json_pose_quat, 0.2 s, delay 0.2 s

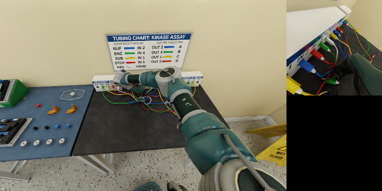R 644 -232 28, 7 -8 -99, -26 -96 6, 8, tips 15 30 124, 15 63 125, 6 44 74, -10 40 66, -22 39 60. Base. Head -24 46. Camera 128 -35 597, 63 -28 -72, -40 -91 0
{"arm": {"position": [0.644, -0.232, 0.028], "rotation": [0.034, 0.990, -0.131, 0.039], "gripper": 0.008, "thumb": [0.015, 0.030, 0.124], "index": [0.015, 0.063, 0.125], "middle": [0.006, 0.044, 0.074], "ring": [-0.010, 0.040, 0.066], "little": [-0.022, 0.039, 0.060]}, "base": [0.000, 0.000, 0.000], "head": [-0.416, 0.803]}

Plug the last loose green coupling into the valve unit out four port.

{"arm": {"position": [0.644, -0.232, 0.024], "rotation": [0.034, 0.990, -0.130, 0.040], "index": [0.015, 0.063, 0.126], "middle": [0.006, 0.043, 0.075], "little": [-0.021, 0.038, 0.060]}}
